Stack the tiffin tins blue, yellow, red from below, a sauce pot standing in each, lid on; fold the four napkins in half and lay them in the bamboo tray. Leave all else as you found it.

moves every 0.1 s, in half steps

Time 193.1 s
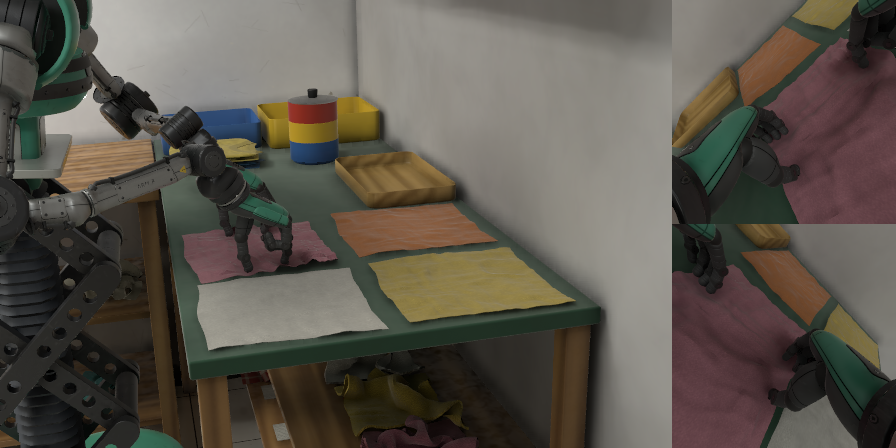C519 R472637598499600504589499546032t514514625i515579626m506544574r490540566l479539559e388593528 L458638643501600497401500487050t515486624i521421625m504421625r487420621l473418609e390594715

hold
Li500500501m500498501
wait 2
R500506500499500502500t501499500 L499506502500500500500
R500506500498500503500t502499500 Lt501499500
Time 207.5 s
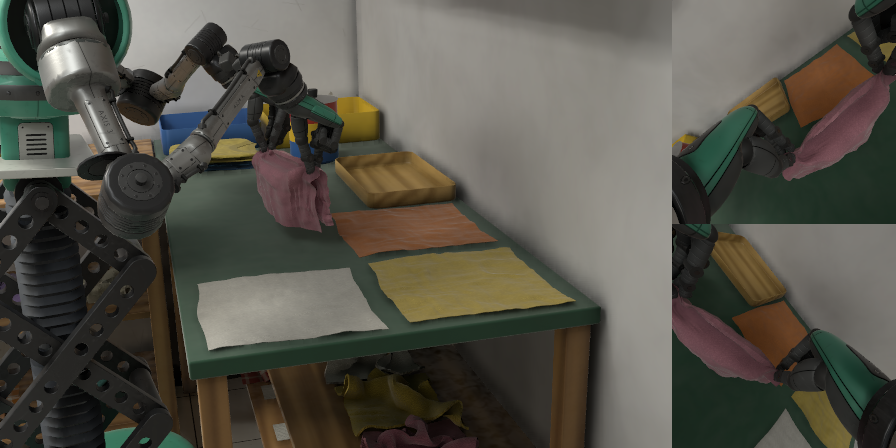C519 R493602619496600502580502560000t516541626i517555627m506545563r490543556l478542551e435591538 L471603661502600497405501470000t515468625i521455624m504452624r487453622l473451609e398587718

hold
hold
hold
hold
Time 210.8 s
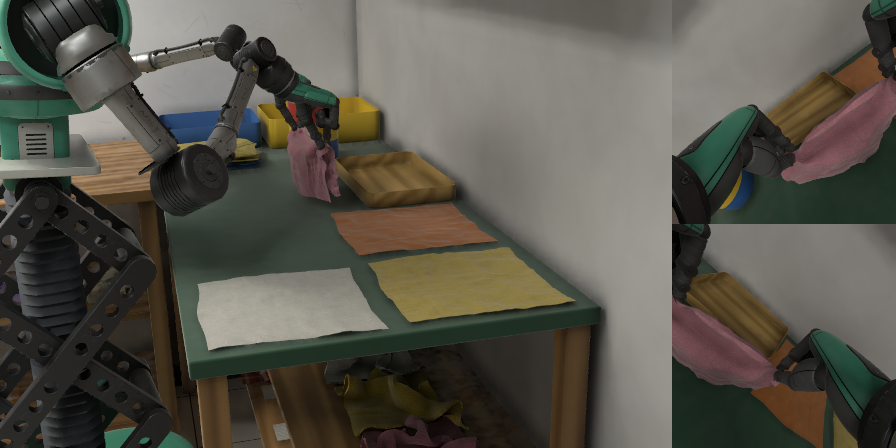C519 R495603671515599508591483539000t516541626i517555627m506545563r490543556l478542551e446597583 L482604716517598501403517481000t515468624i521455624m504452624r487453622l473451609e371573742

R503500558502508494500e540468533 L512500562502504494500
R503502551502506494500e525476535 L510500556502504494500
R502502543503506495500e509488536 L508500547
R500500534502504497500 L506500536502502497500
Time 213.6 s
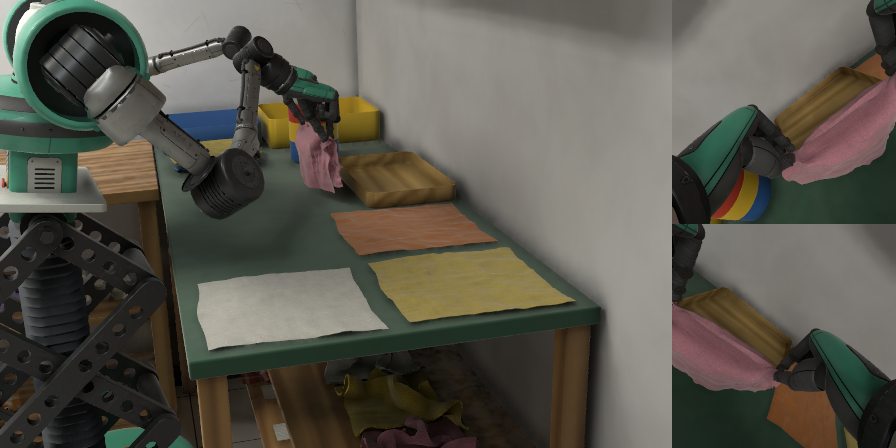C519 R496603686520598509592478532000t516541626i517555627m506545563r490543556l478542551e457604599 L485604732522598502404522485000t515468624i521455624m504452624r487453622l473451609e370579749

hold
hold
hold
hold
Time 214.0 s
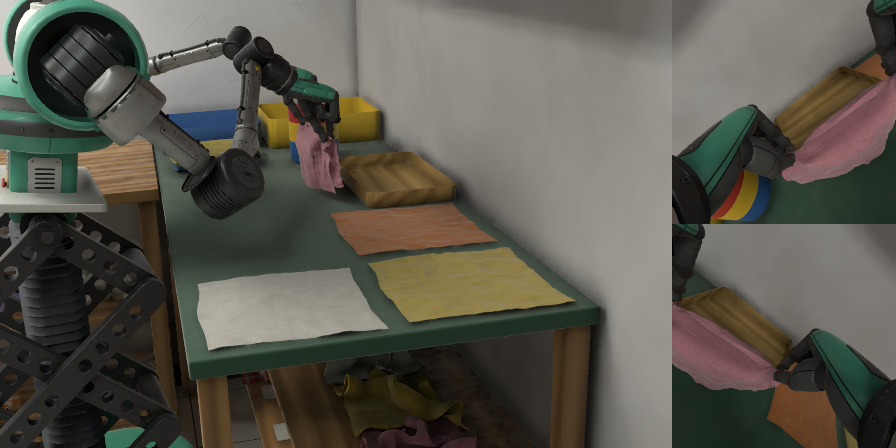C519 R496603686520598509592478532000t516541626i517555627m506545563r490543556l478542551e457604599 L485604732522598502404522485000t515468624i521455624m504452624r487453622l473451609e370579749

R506504502 L506502502
R512506504 L514506505500502497500
R523510506500498497500 L523510506
R527512510501498496500 L527512510501502496500
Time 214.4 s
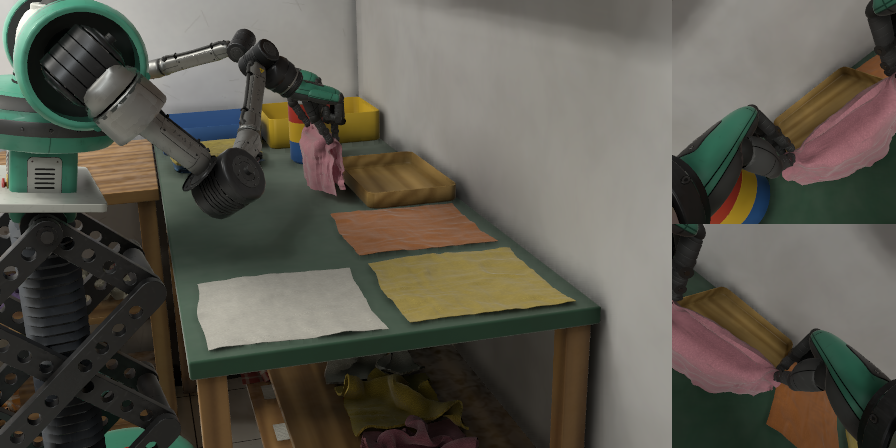C519 R500605687521597509592477533000t516541626i517555627m506545563r490543556l478542551e458604599 L488606733523597501404523486000t515468624i521455624m504452624r487453622l473451609e372580748

R530514509 L530512509
R530514509502500497500 L530514509502500497500
R530514509501498496500 L531514508501500496500
R530514509502498494500 L532512510502502494500
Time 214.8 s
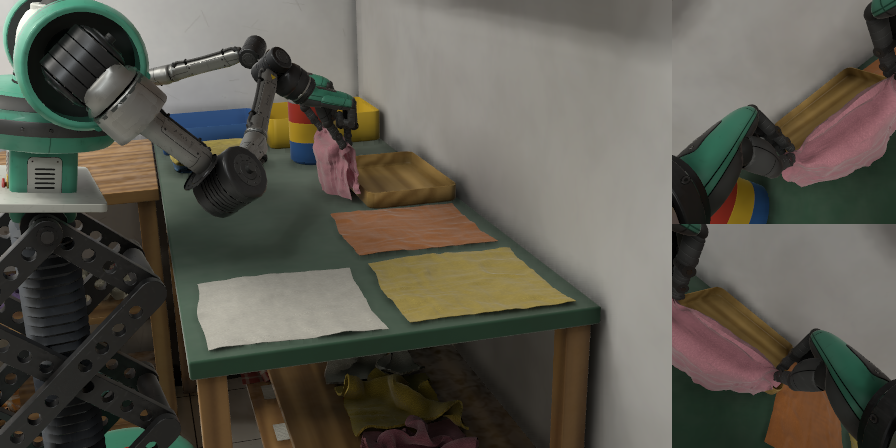C519 R506608689524597509591475533000t516541626i517555627m506545563r490543556l478542551e458603599 L495609735526597502404526486000t515468624i521455624m504452624r487453622l473451609e376583746

R530512509 L532510510
R531510508502500494500 L531510508502500494500
R533508509502500494500 L531510508502500494500
R533510509502500494500 L531510508502500494500
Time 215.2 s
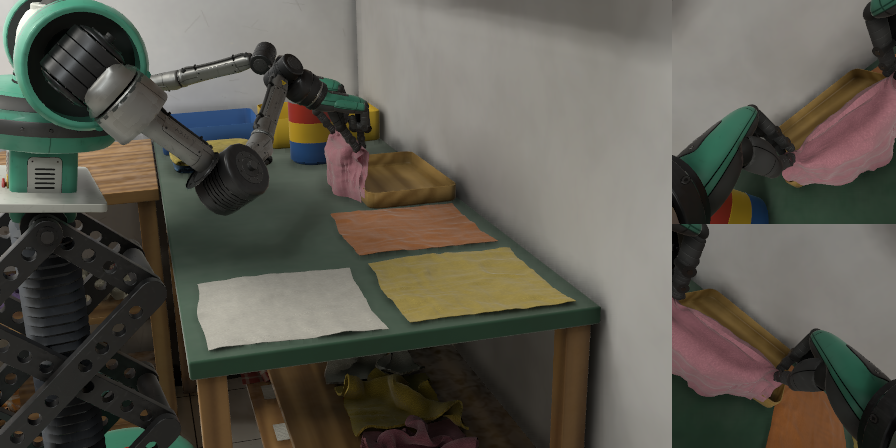C519 R513610691527596510590471533000t516541626i517555627m506545563r490543556l478542551e459602599 L502611737529596503405529488000t515468624i521455624m504452624r487453622l473451609e381586744

R531510508502500494500 L533510509502500494500
R531510508502500494500 L531510508502500494500
R531512508502500494500 L531512508502500494500
R530514506502500494500 L530512506502498494500
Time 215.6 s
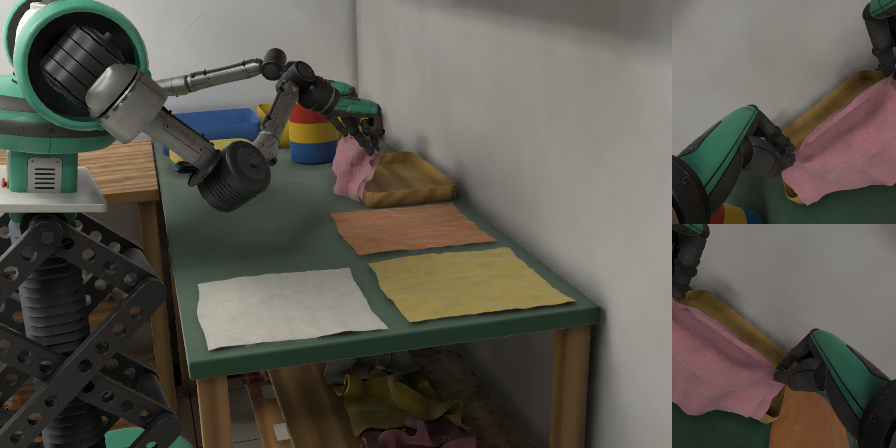C519 R520613692531594511588467533000t516541626i517555627m506545563r490543556l478542551e460601600 L508613739533594504406533488000t515468624i521455624m504452624r487453622l473451609e386588742

R530516506502500494500 L530516506502498494500
R530518506502500494500 L530518506502500494500
R527520507502500494500 L529520508502500494500
R527520507e506494502 L527518507501500496500
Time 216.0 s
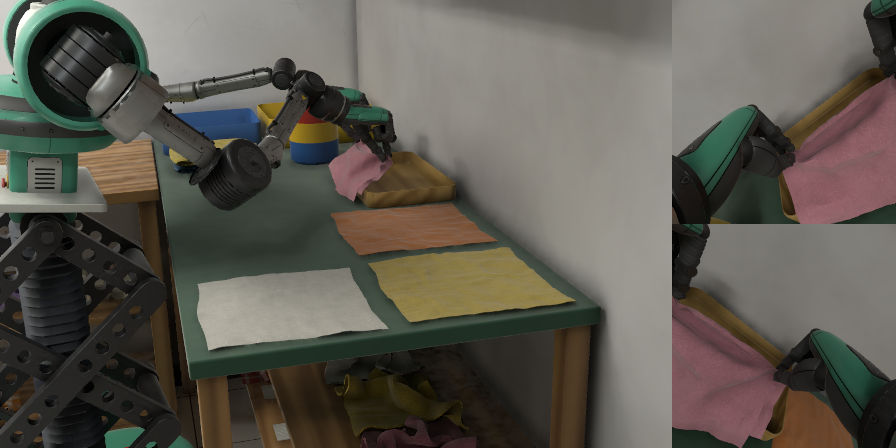C519 R526616694535593512587463533000t516541626i517555627m506545563r490543556l478542551e460601601 L515617740537593505408537488000t515468624i521455624m504452624r487453622l473451609e390590739

R527518507502500497500e508492503 L527518507501500496500
R528518505502500494500 L528518505501500496500
R525516506 L525518506501500496500
R521514505502500497500 L521514505501500496500
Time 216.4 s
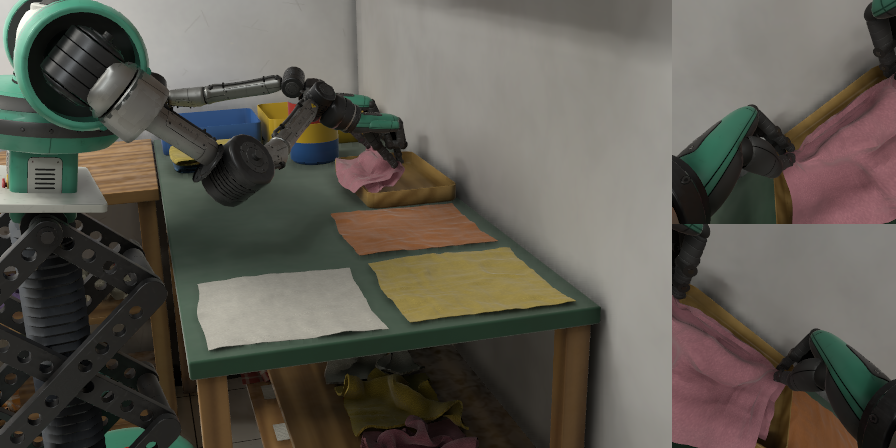C519 R532620695537592513586461533000t516541626i517555627m506545563r490543556l478542551e462599602 L520621741539592505409539488000t515468624i521455624m504452624r487453622l473451609e395591737

R515510503 L515510503
R510508503501500498500 L510506503501500498500
L506502502
L503500500501500498500
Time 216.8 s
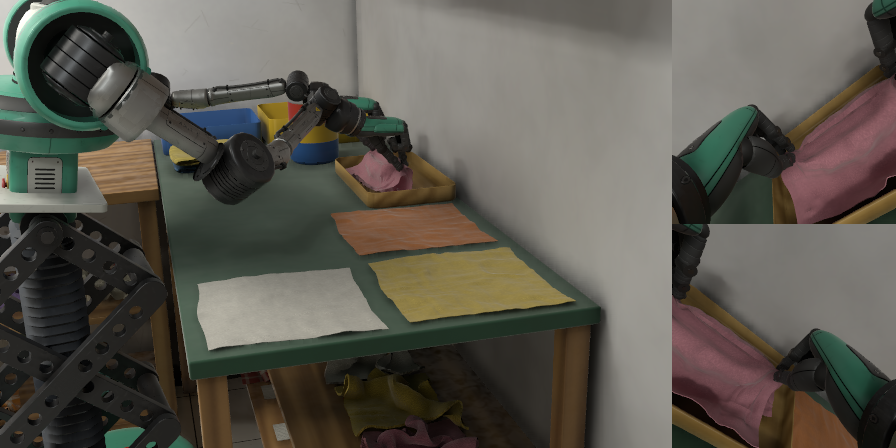C519 R534622696538592513586460532000t516541626i517555627m506545563r490543556l478542551e462599602 L522622742540591506409541489000t515468624i521455624m504452624r487453622l473451609e397591735

hold
L498500499
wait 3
R502500501 L502500501
R504502501 L503502502
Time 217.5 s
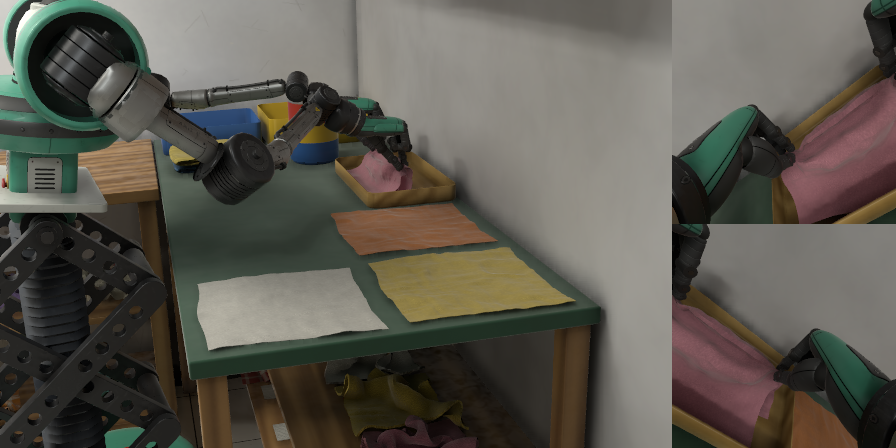C519 R534622696538592513586460532000t516541626i517555627m506545563r490543556l478542551e462599602 L522622742541591506409541489000t515468624i521455624m504452624r487453622l473451609e397591735

R506502502500500497500 L506504502
R509504501 L507504500
R510506503 L509504501501498498500
R510506503501500498500 L509506504
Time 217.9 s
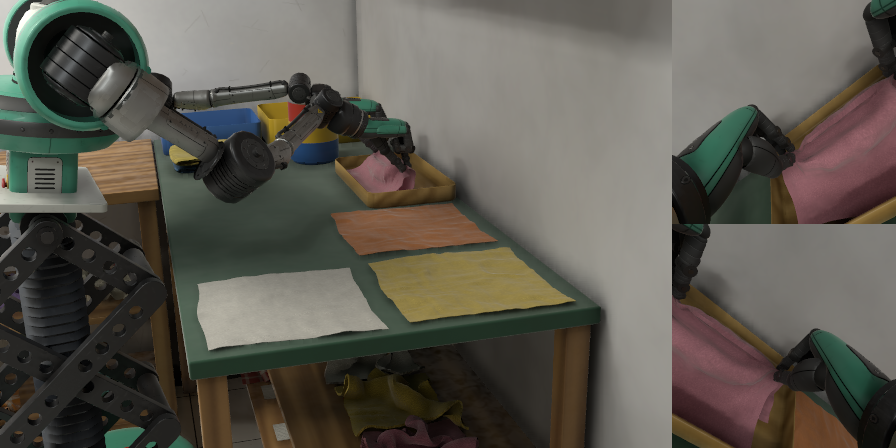C519 R536623696539591513585459532000t516541626i517555627m506545563r490543556l478542551e462598603 L524623742541591507410541488000t515468624i521455624m504452624r487453622l473451609e398591734

R509504501 L508506503
R509506501501500498500 L509506501500500497500
R509506501 L509506501
R509506501501500498500 L509506504
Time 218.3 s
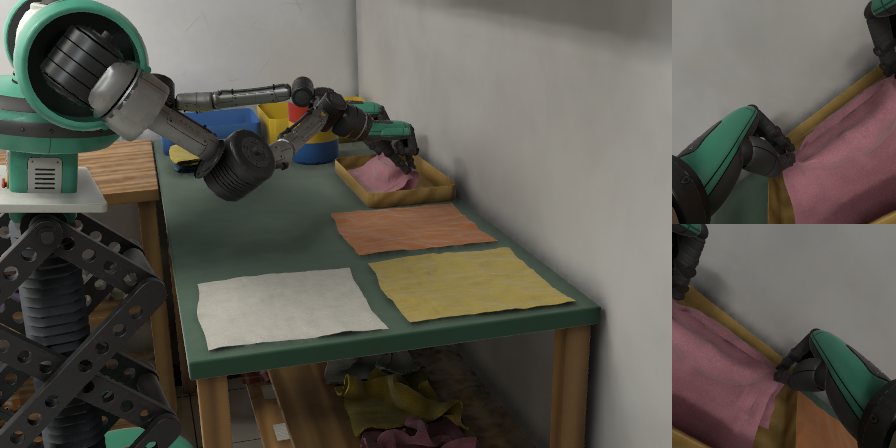C519 R538624697540591514585458532000t516541626i517555626m506545563r490543556l478542551e462598604 L526625743542591507410542488000t515468624i521455624m504452624r487453622l473451609e400592733

R508504503 L509504504
R509506504 L509506501
R510506503500502497500 L509506501501500498500
R509506501 L509506501
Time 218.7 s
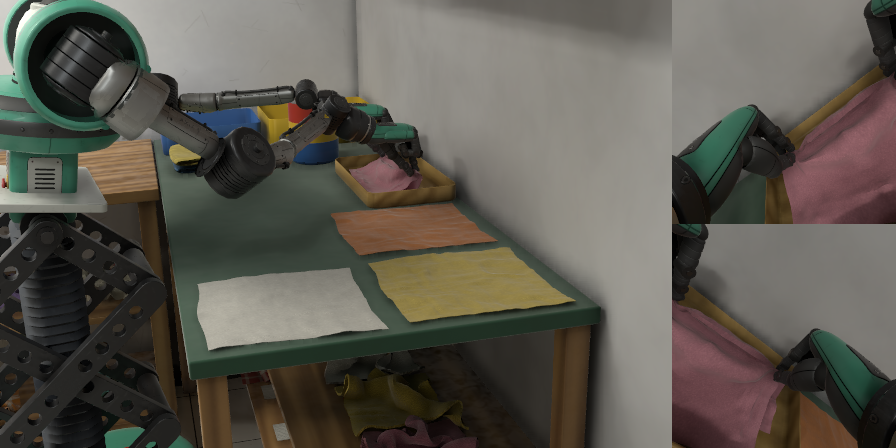C519 R540625697541590514584457532000t516541626i517555626m506545563r490543556l478542551e462597605 L528626744542590507410543488000t515468624i521455624m504452624r487453622l473451609e402592732

R509506501501500498500 L508506503
R509506501 L508508503501500498500
R509506501501500498500 L509508501
R509506501 L509506501500500497500
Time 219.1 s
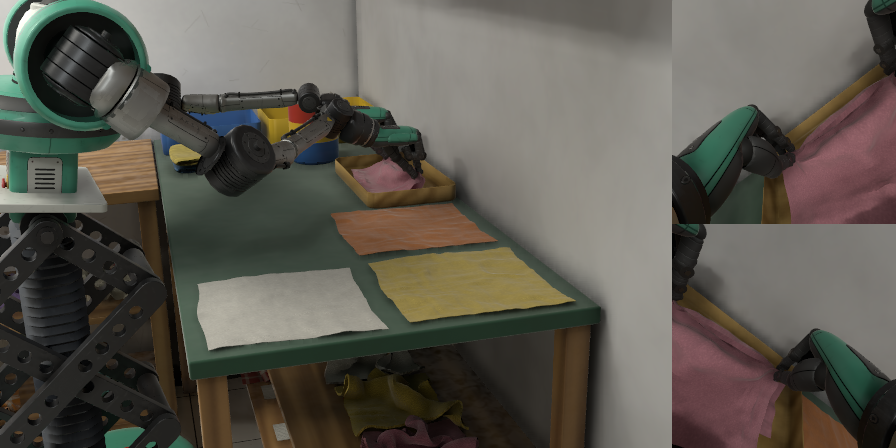C519 R542627698542590514584456531000t516541626i517554626m506545563r490543556l478542551e462596606 L530628744543590507411544488000t515468624i521455624m504452624r487453622l473451609e404592731

R509506501500500497500 L508506503
R508506503 L508506503501500498500
R506508502501500498500 L509506501501500498500
R507508500501500498500 L507508500
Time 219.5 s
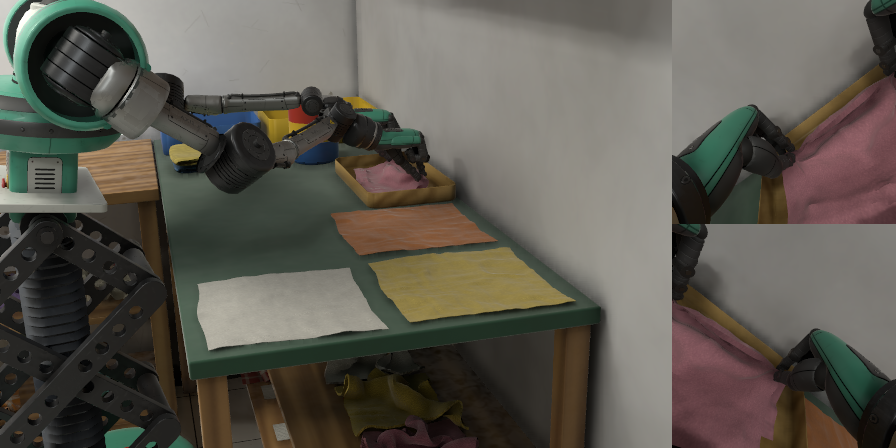C519 R543628699543589514583455532000t516541626i517554626m506545563r490543556l478542551e462596608 L532629745544589508411545488000t515468624i521455624m504452624r487453622l473451609e405591730

R507508500 L507508500
R509506501501500498500 L508508503501500498500
R508506503 L508506503
R509508501500500497500 L508506503500500497500
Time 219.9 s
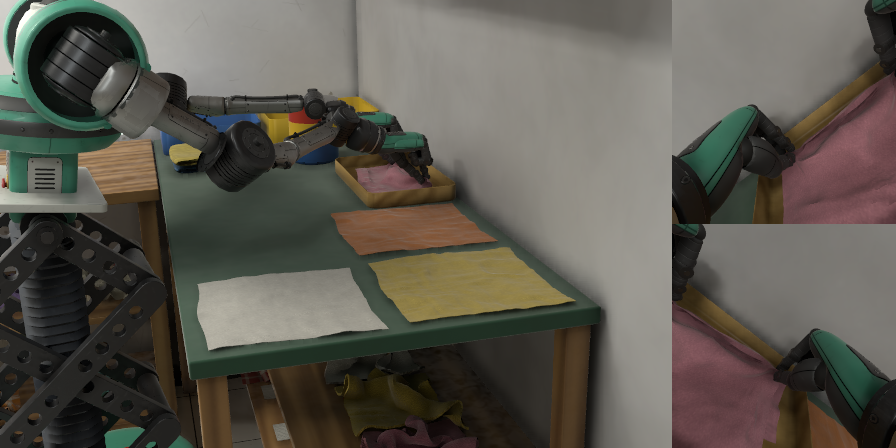C519 R545630699544589515583454531000t516541626i517554626m506545563r490543556l478542551e462595609 L533631745545589508412546489000t515468624i521455624m504452624r487453622l473451609e407591728

R508506503 L509506501
R508506503501500498500e507490505 L509508501501500498500
R509506501501500498500e510488503 L509506501
R510508500e508488503 L509506501501500498500
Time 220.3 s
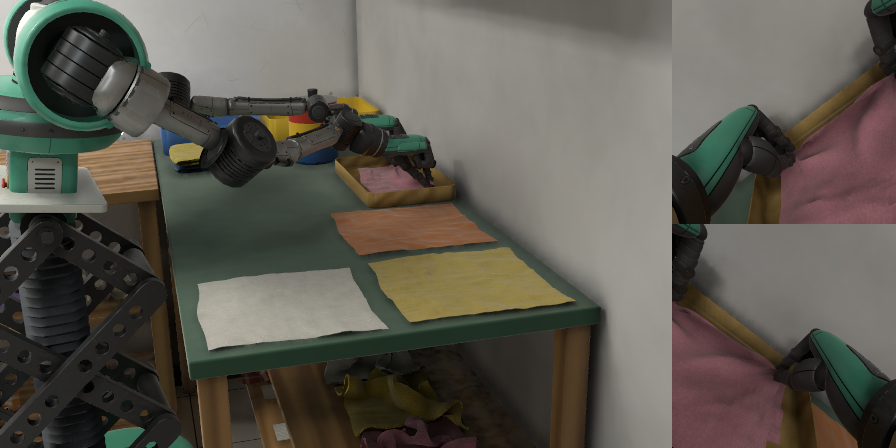C519 R547632699545588515582453531000t516541626i517554626m506545563r490543556l478542551e463593610 L535633746546588508412547489000t515468624i521455624m504452624r487453622l473451609e409590727

R509506501501500498500e505488506 L508506503
R506504502e505490503 L506504502
R504502501e505492503 L504502501
hold
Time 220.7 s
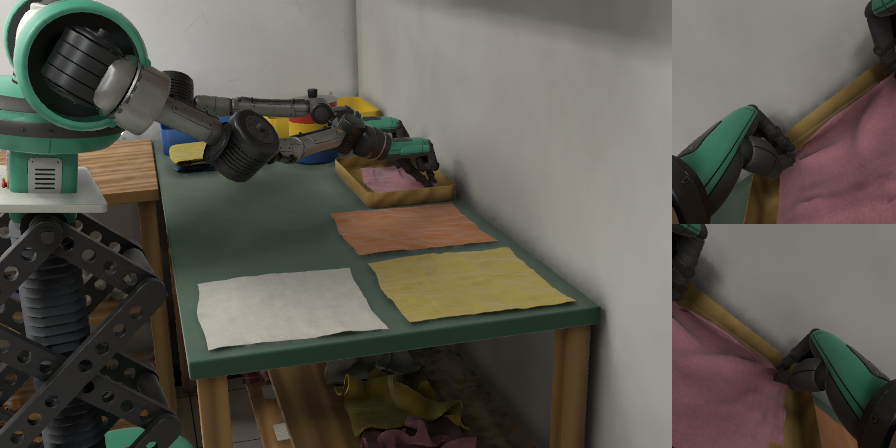C519 R549633700546588515582452531000t516541626i517554626m506545563r490543556l478542551e464591611 L537634746547588508413547489000t515468624i521455624m504452624r487453622l473451609e411590726

hold
hold
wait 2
L500500500
R500502500499500502500 L500502500499500502500
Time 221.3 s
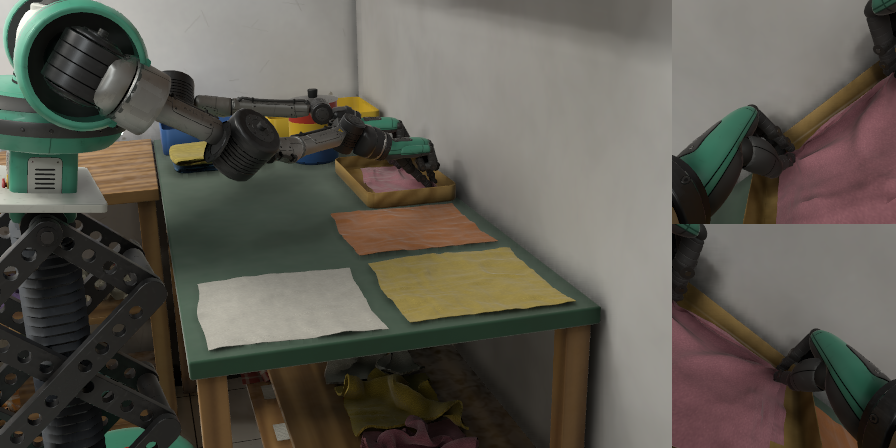C519 R549633700546588515582452531000t516541626i517554626m506545563r490543556l478542551e464591611 L537634746547588508413547489000t515468624i521455624m504452624r487453622l473451609e412590726

R500504500499500504500e507490500 L501502498
R500504500498500506500e510486500 L501502498499500504500
R502504497498500506500e509486501 L501502498498500506500
R503504500498500506500e505488503 L504500498498500506500
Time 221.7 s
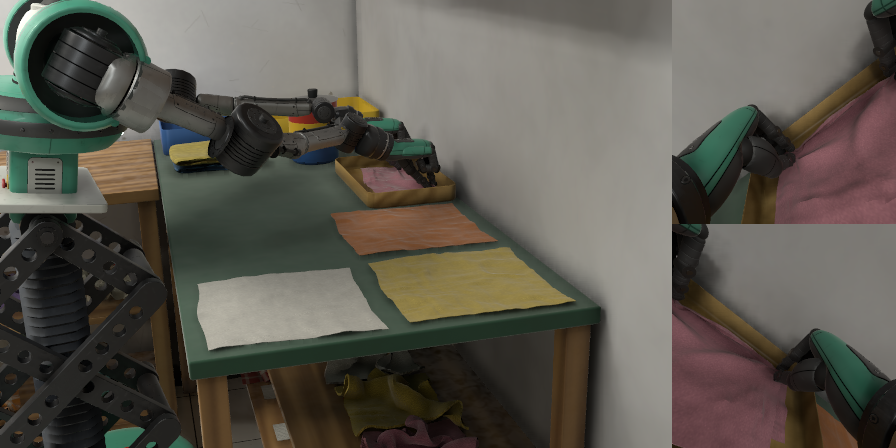C519 R549634699542590514584456532000t516541626i517554626m506545563r490543556l478542551e465589611 L537635746544590507411544488000t515468624i521455624m504452624r487453622l473451609e413589725

R504502498498500506500e505486506 L506500499499500504500
R506502499499500504500e504486508 L507502500499500504500
R507500500499500504500e504484508 L509500501499500504500
R507500500499500504500e503484510 L508500499499500504500
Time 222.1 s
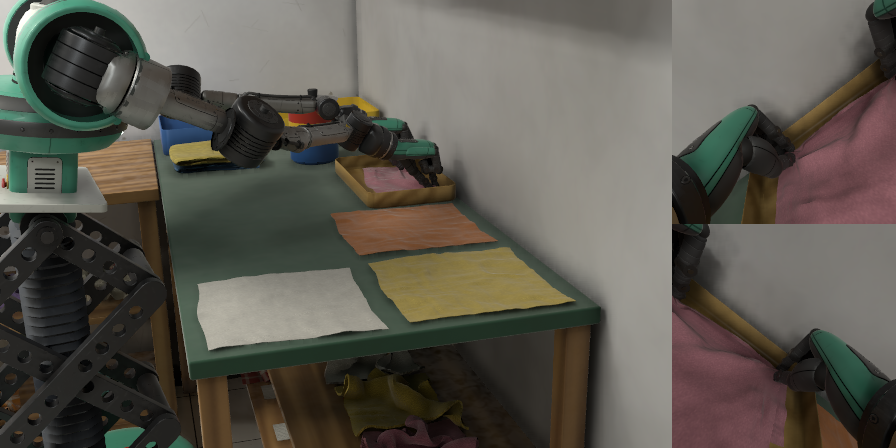C519 R550635700539591513585459532000t516541626i517554626m506545563r490543556l478542551e466586613 L539635746541591506410541488000t515468624i521455624m504452624r487453622l473451609e416587724

R508500499499500504500e503486510 L508500499499500504500
R508498499499500504500e503486510 L507498500
R506500499e503488507 L506500499499500502500
R504500501e504490505 L503500500499500502500
